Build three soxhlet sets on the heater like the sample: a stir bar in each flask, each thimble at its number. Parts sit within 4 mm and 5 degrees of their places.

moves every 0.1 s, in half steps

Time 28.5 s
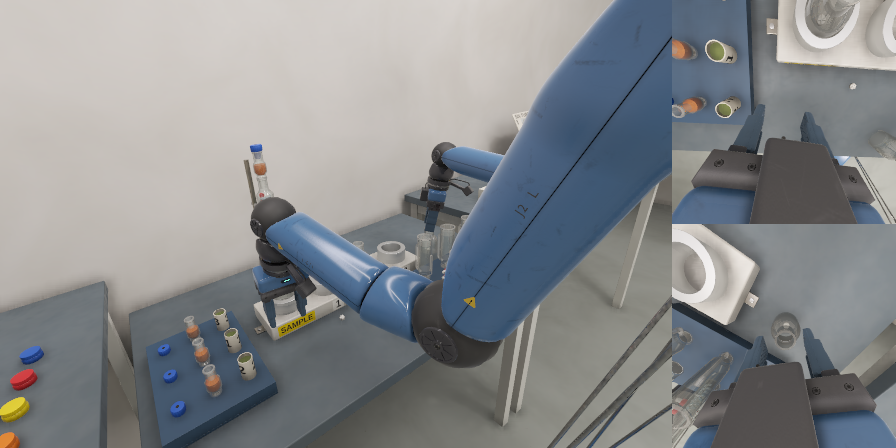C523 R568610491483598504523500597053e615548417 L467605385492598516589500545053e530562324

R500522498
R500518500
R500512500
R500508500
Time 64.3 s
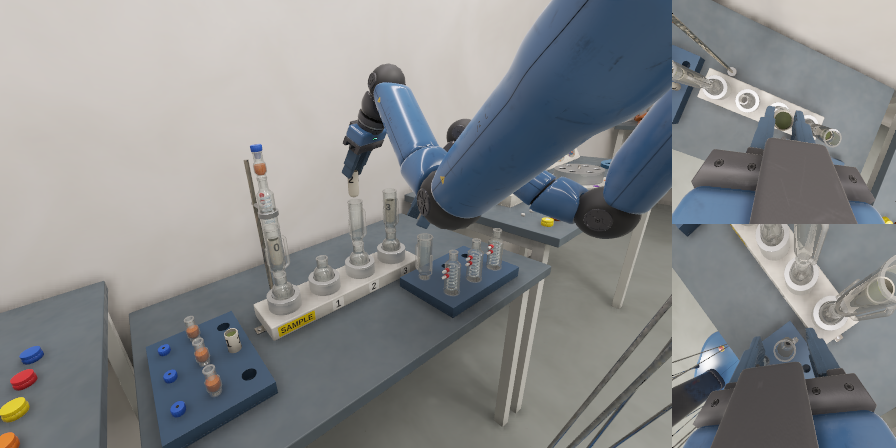C523 R547583443452587493485500599061e622563390 L508550454463586534568500573027e542541366

R521520493500476502500
R512518495500484502500
R508516497500492500500
R504512498500496500500
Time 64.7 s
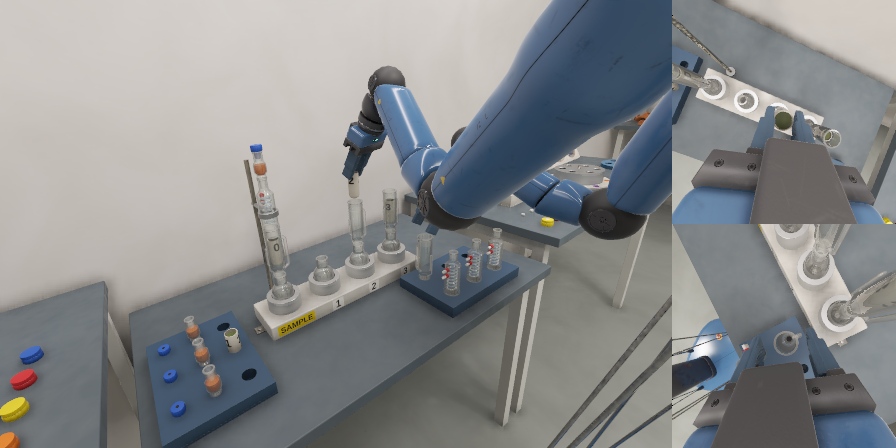C523 R551587442452587486472500596061e624564390 L508551454464586535568500573027e542541366

R502506500
hold
hold
R500516498 L500516500498500500500
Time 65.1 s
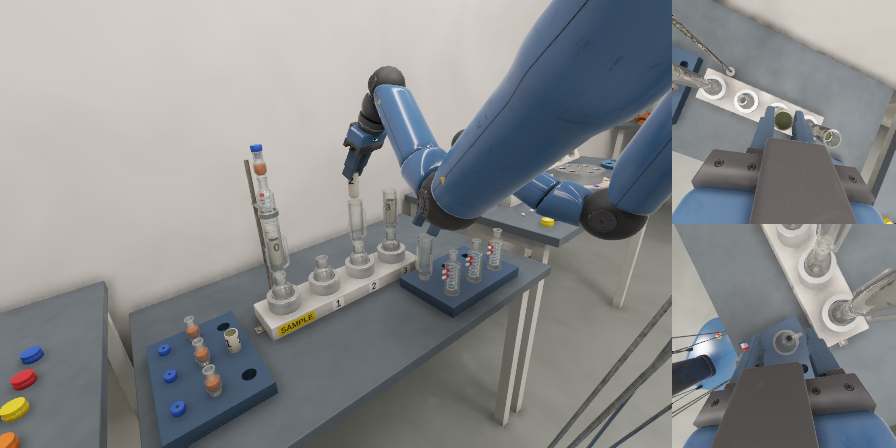C523 R551588442452587486471500596061e624564390 L507551454464586535568500573027e542541366

R498532498 L500532500
R500534500 L500544500
R500530500 L502550500
R500522500 L500544500
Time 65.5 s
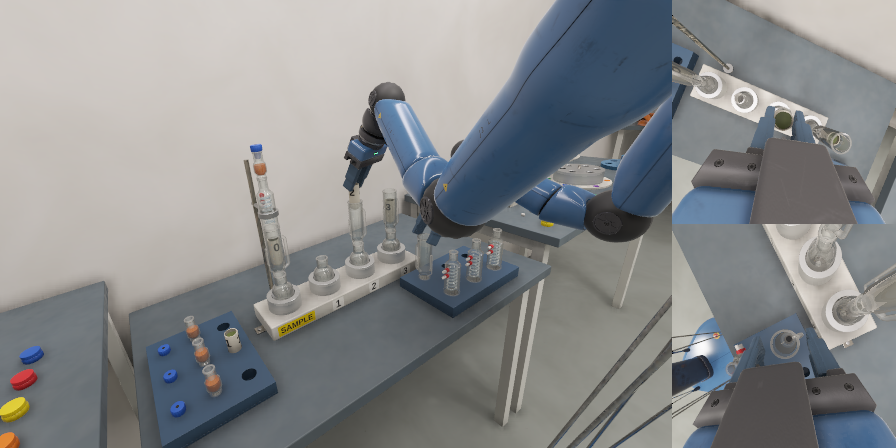C523 R551595442452587486471500596061e625564388 L508560454464587534568500573027e543543364

R500514500 L500534498
L500522498
L500514500
hold
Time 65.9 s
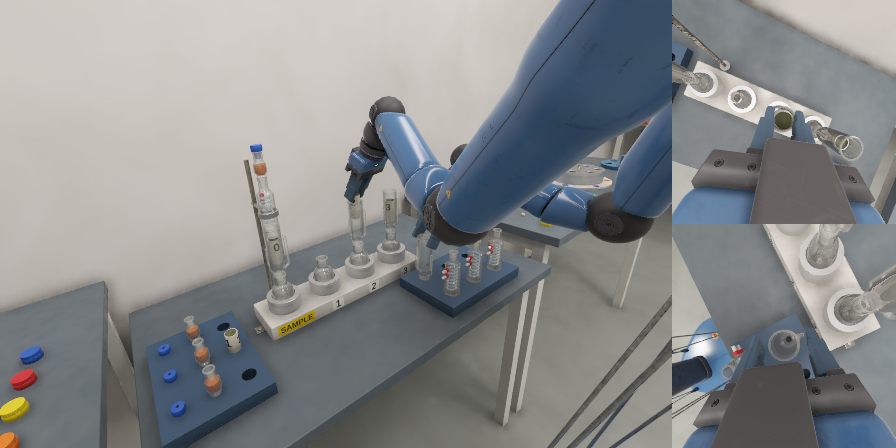C523 R551597442452587486471500596061e626565388 L507566454464587534568500573027e543545362

hold
hold
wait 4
R500500500498500500472 L502498498500500500521
hold
